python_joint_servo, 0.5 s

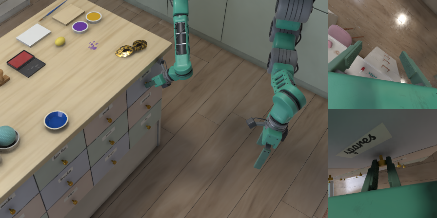R joints -40 -54 27 87 105 100 -59, 168 -312 43, 25 -69 -68, -94 0 -34, 21. L joints 25 -16 86 50 134 144 -145, 475 406 433, 22 -10 -97, -91 -37 -17, 104. Torso joints 363. Base. Camera 1396 652 1694, -53 -37 -76, -59 80 2
right.servo_j([-0.694, -0.944, 0.479, 1.523, 1.841, 1.749, -1.023])
right.gripper.move(0.021)
left.servo_j([0.432, -0.276, 1.504, 0.880, 2.343, 2.516, -2.539])
left.gripper.move(0.104)
torso.move(0.363)
base.move(0.000, 0.000, 0.000)

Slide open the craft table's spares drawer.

right.servo_j([-0.862, -0.895, 0.499, 1.481, 1.841, 1.912, -1.008])
right.gripper.move(0.000)
left.servo_j([0.436, -0.279, 1.507, 0.879, 2.340, 2.518, -2.545])
